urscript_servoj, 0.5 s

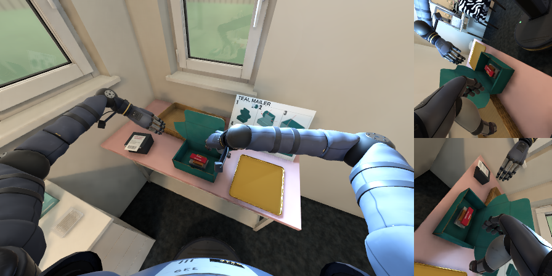R joints 76 33 -90 117 45 -70 26, 489 -38 973, 24 -27 -93, 54 84 -10, 76, tips 15 1 124, 21 93 125, 4 92 125, -12 93 121, -28 94 107. L joints 64 49 -60 68 110 -78 -119, 616 286 983, 47 -17 -87, 48 87 9, 76, tips 15 -2 124, 21 -92 126, 4 -92 125, -12 -93 122, -27 -94 107. Torso joints 752. Base. Head 2 48. Camera 129 3 1461, 67 2 -74, 3 -100 0
servoj([1.3232, 0.5718, -1.5645, 2.0481, 0.7797, -1.2138, 0.4480]) # right
rq_move(53) # right
set_thumb([0.015, 0.001, 0.124]) # right
set_index([0.021, 0.093, 0.125]) # right
set_middle([0.004, 0.092, 0.125]) # right
set_ring([-0.012, 0.093, 0.121]) # right
set_little([-0.028, 0.094, 0.107]) # right
servoj([1.1187, 0.8523, -1.0429, 1.1891, 1.9198, -1.3619, -2.0792]) # left
rq_move(54) # left
set_thumb([0.015, -0.002, 0.124]) # left
set_index([0.021, -0.092, 0.126]) # left
set_middle([0.004, -0.092, 0.125]) # left
set_ring([-0.012, -0.093, 0.122]) # left
set_little([-0.027, -0.094, 0.107]) # left
set_torso([0.752])
set_base([0.000, 0.000, 0.0000])
set_head([0.0341, 0.8376])

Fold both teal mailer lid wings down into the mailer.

servoj([1.3807, 0.6330, -1.6002, 2.0351, 0.8958, -1.1097, 0.2211]) # right
set_thumb([0.015, 0.001, 0.125]) # right
set_index([0.021, 0.092, 0.125]) # right
set_ring([-0.013, 0.093, 0.122]) # right
servoj([1.0613, 0.8875, -1.0449, 1.3325, 1.9056, -1.2055, -1.8564]) # left
rq_move(53) # left
set_index([0.021, -0.093, 0.125]) # left
set_base([0.000, 0.000, -0.0001])
set_head([0.0364, 0.8374])
